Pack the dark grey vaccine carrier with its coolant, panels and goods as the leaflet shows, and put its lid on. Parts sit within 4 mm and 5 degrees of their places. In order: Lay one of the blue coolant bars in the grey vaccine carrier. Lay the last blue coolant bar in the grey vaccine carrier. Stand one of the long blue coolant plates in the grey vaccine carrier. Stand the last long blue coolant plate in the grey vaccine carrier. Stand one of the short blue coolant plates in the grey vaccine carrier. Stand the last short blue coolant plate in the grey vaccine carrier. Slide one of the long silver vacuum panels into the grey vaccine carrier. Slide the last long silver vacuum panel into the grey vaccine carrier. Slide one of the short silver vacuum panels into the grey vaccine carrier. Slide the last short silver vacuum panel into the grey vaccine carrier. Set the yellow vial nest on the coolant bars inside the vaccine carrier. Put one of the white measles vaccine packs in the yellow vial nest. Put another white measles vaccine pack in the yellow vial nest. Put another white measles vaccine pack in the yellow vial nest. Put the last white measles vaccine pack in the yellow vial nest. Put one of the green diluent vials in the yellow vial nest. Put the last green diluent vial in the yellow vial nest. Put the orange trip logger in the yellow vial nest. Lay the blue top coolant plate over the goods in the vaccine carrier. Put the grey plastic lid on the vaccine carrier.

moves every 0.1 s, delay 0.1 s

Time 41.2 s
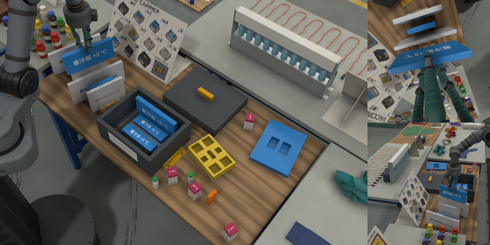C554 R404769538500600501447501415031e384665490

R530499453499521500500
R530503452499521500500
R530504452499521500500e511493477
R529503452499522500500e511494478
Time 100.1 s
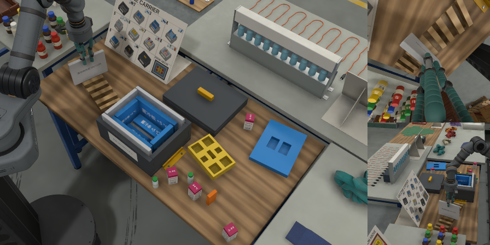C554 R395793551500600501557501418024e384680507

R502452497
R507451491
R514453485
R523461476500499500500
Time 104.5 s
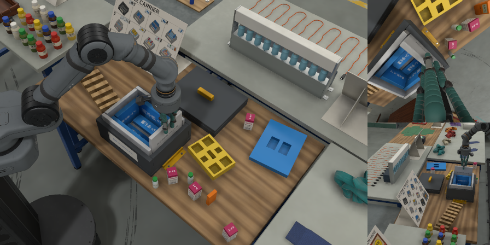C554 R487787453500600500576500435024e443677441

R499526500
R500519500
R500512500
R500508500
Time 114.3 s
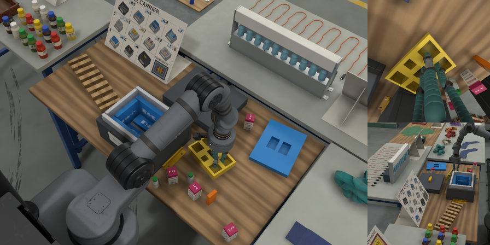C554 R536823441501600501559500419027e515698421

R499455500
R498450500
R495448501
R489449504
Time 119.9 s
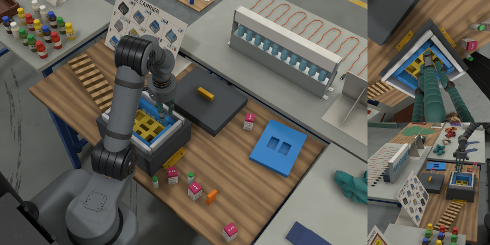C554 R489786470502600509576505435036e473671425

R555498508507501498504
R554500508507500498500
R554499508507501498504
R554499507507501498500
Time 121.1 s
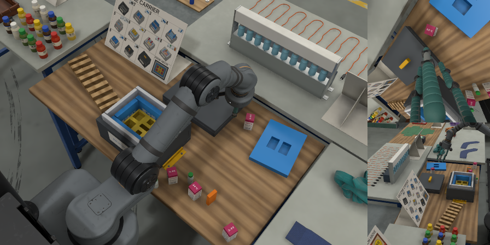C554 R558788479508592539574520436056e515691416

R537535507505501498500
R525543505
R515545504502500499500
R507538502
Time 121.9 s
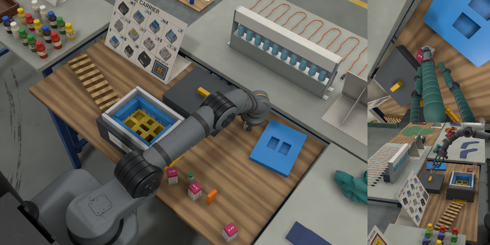C554 R571813481510590543574522437056e526715417

hold
R500505503500501500500
R500511506
R501514507
R502513507
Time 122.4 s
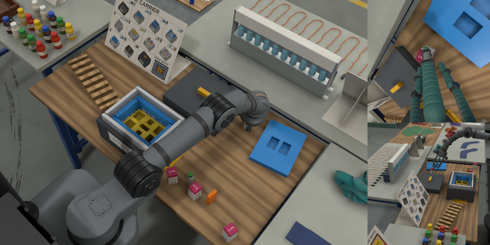C554 R571816483510590543574522436056e526720418

R502512506
R502510505
R501506503
hold
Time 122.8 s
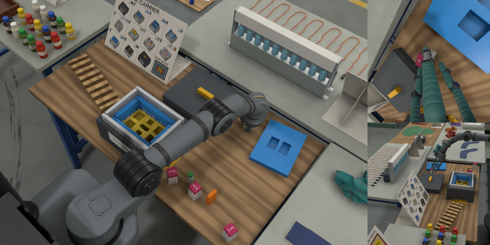C554 R572820485510590543574522436056e525727419

hold
R500500500500500500484
hold
hold
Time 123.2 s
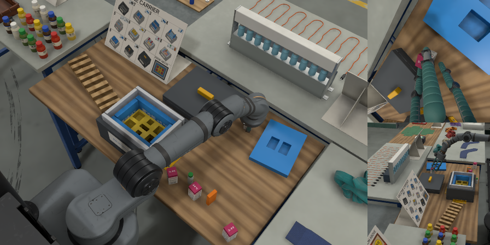C554 R572820485510590543574522436055e525727419

hold
hold
hold
hold
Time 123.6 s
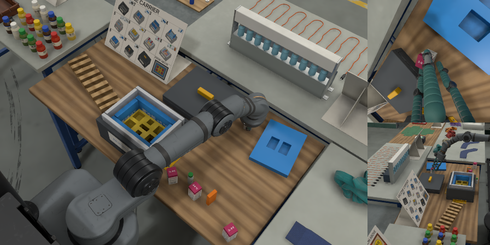C554 R572820485510590543574522436042e525727419

hold
R498492498
R494485495
R485487487
R476495477
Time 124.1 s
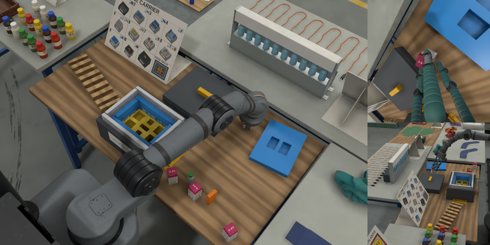C554 R569816483510590543574522436042e525717418

R471499472500500500500
R470501471
R470502470
R471502471
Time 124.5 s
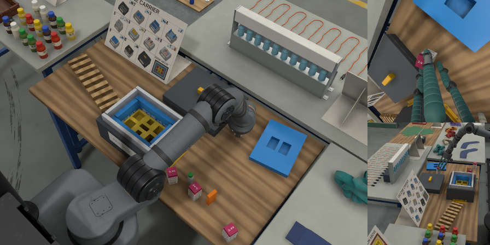C554 R557816471511589543574522436042e524703413

R474502473
R479506480
R485508488
R491506495
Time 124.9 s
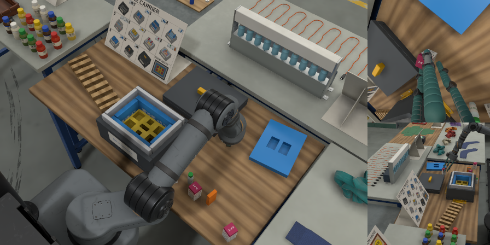C554 R548818462511590543574522436042e521702406

hold
hold
hold
R500502501
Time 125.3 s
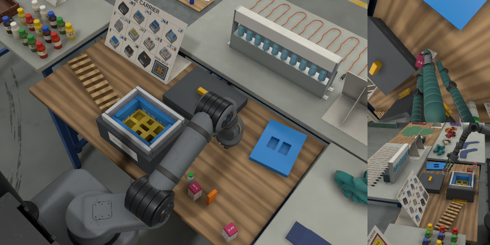C554 R547819462511590543574522436042e521702405

R500505501
R500506500
R500504500
R501502500
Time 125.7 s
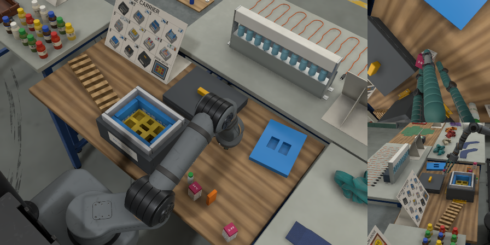C554 R547821462510590543574522436042e522704406

hold
hold
R500501500500500500515
hold
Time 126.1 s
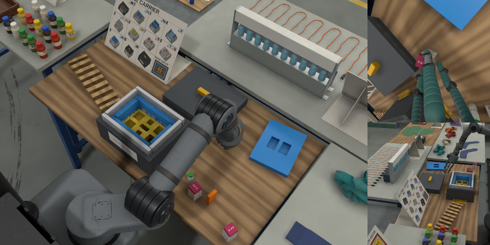C554 R547821462510589543574522436043e522704405

hold
hold
hold
hold
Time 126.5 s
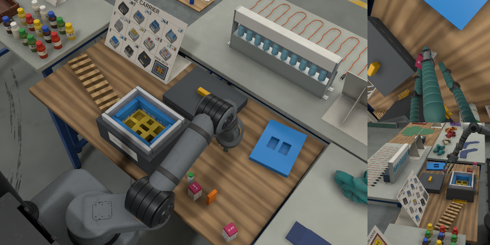C554 R547821462510590543574522436058e522704405

R501500501498499500500e500498504
R501499502495497500500
R502498503493495499500
R500499504492495499500
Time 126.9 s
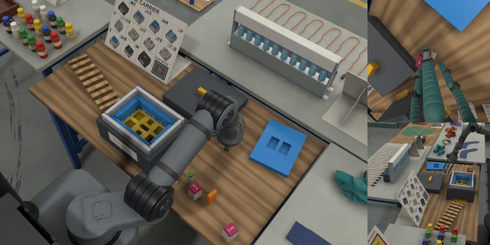C554 R548820463509592539577519438058e522702411

R499499503492495500500
R499498502492494500500
R501498501492494499500
R502498501490493499500
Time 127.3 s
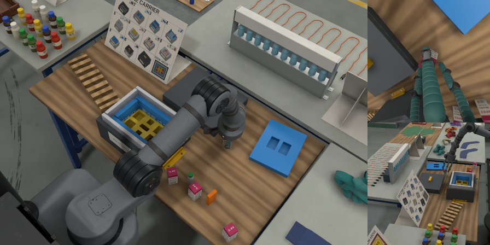C554 R548820464506596529582512444058e519701419

R502498502488492500500
R502498502486491500500
R503498502486490501495
R503497503487490501500
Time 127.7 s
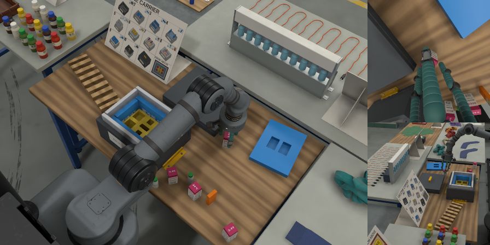C554 R549818466502599511588503453056e516707425

R503498502489491501500
R501499501493494501500
hold
hold
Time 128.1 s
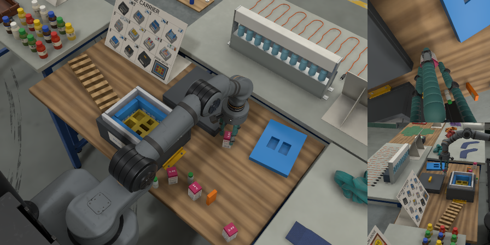C554 R549818466500600500592500461053e515714428

R500499500500500500500
hold
R500500501
hold
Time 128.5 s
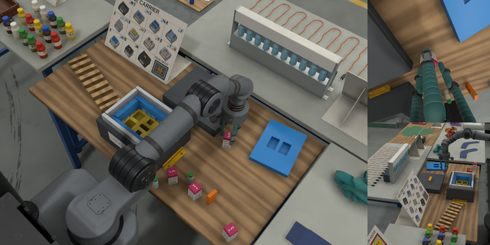C554 R549818466500600500592500461053e515715428

R500500500500500500497
hold
R500501500500500500488
hold
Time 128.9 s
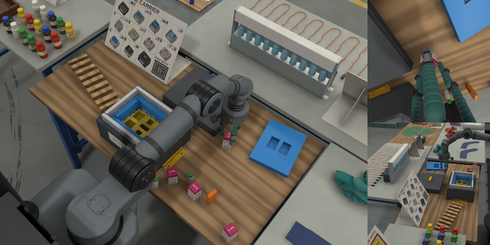C554 R549818466500600500592500461046e515715428

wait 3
R500500500500500500497
hold
hold
R500490500
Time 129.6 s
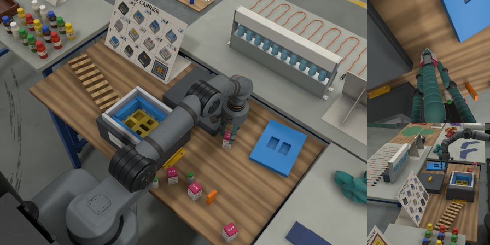C554 R549818466500600500592500461042e515715428

R500479500
R498465500
R494456500
R489451500
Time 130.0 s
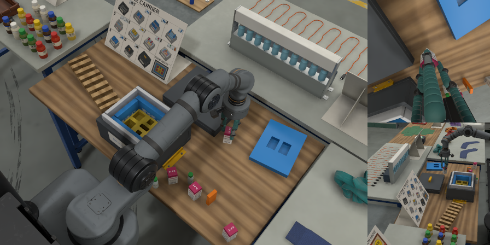C554 R548804466500600501592500461042e513704426

R483451500
R475454501499501500500
R467459502499504500500
R459466502499508500500
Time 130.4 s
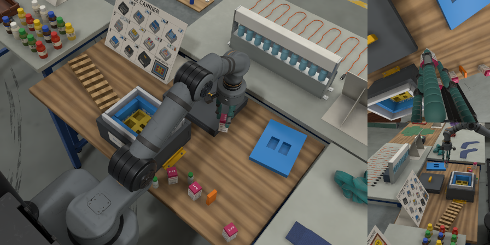C554 R539785467501600501591500459042e504688423

R454473501499511501500
R450481502500512501500
R448488502500512501500
R447494502499512501500
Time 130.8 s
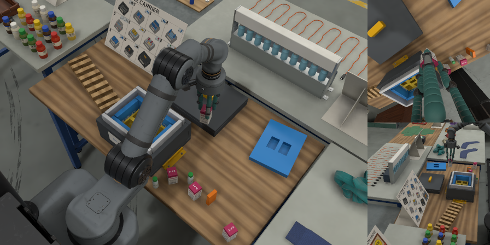C554 R518776467501600501583500444042e490675422

R447498502499511500500
R447500502499510500500
R447500501499510501500
R449500501500509501500
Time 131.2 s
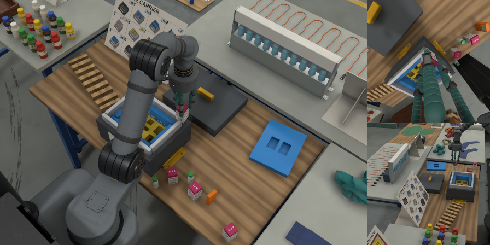C554 R495775468501600500573500432042e476669422

R453500502500508501500
R464500501500507501500
R475500501499505500500
R488500501
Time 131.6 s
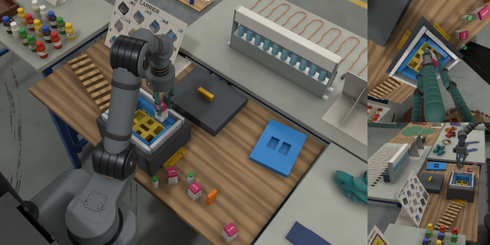C554 R479775469501600500566500425042e466667423

R496500500
R501500499500500501500
hold
hold
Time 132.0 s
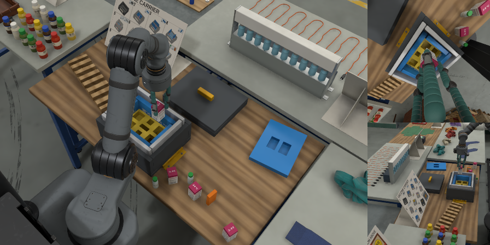C554 R478775469500600500565500424042e465667423

R500509500500501500500
R500520501
R500530500500501500500
R500536500
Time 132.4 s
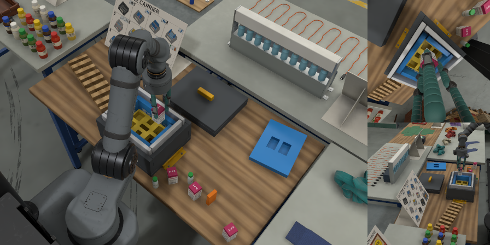C554 R478783469500600500564500424042e466670427

R500538500
R500535500
R500526500
R500516500
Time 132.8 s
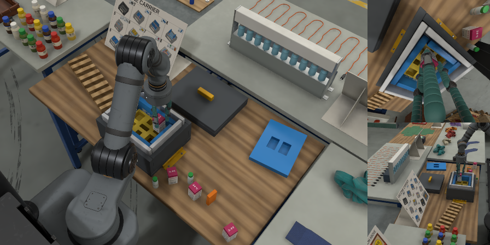C554 R478798469500600500564500423042e469677434

R500512500
R500512500
R499512500
R500510500
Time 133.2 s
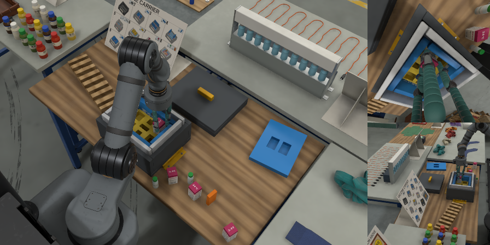C554 R478803469500600500564500423042e469681437

R500509500
R500508500
R500505500
hold
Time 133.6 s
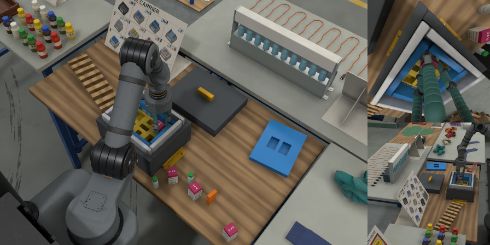C554 R478806469500600500564500423042e470683438

hold
R500501500501500500503
hold
R500496500
R500488500
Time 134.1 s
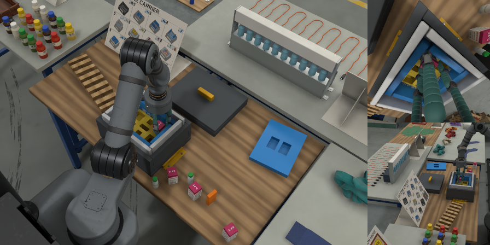C554 R478806469500600501564501423045e470682438

R500479500
R500473500
R502466496
R506458490
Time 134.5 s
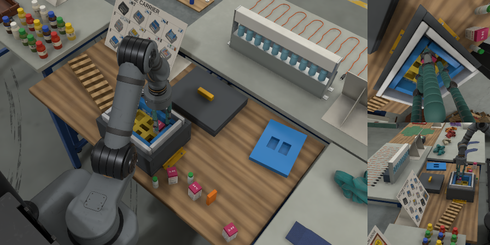C554 R478797469500600501564501423045e468675432

R512462478499499500500
R519476465499498500500
R524495457499497500500
R526510456499497500500
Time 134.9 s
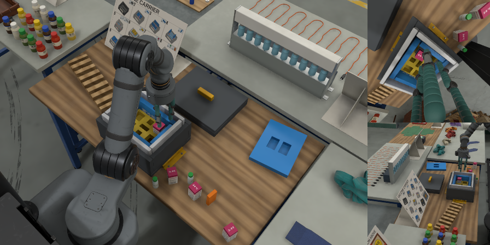C554 R484784457501600501566501425045e471666418

R525520456499497500503
R525523457499497500500
R524524457499497500500
R524524456500497500500
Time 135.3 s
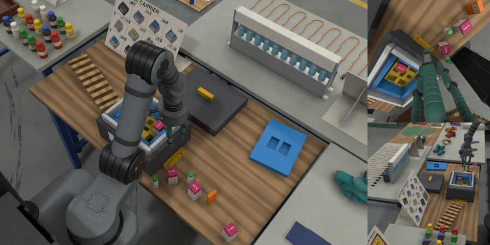C554 R495792439501600501569500428048e483667414

R524524457500498500500
R525524457499498500500
R521520463499498500500
R515514473500498500500
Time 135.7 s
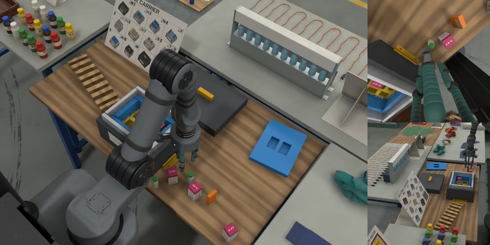C554 R506803420500600500572500431048e499672410

R510510482e516508494
R509508485500499500500
R510507485
R511508484500499500500
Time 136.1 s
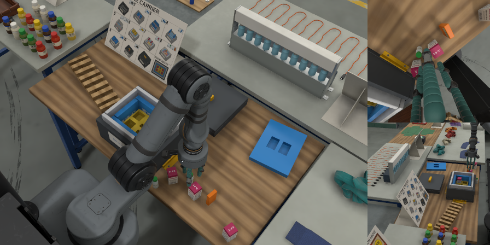C554 R510807412500600501574500432048e507675406

R510509483e511508491
R506506489
Re493503495
hold
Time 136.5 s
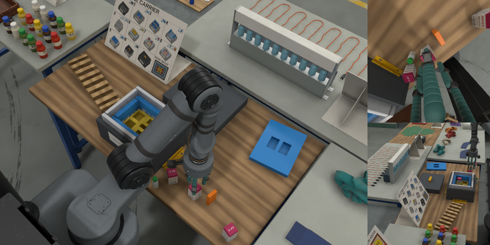C554 R514810406500600501574501433048e510678403

hold
hold
hold
hold
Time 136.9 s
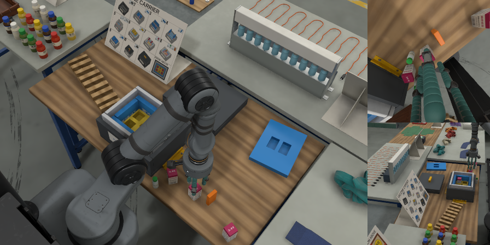C554 R514810406500600501574500433048e509678403

hold
hold
R500500500
hold
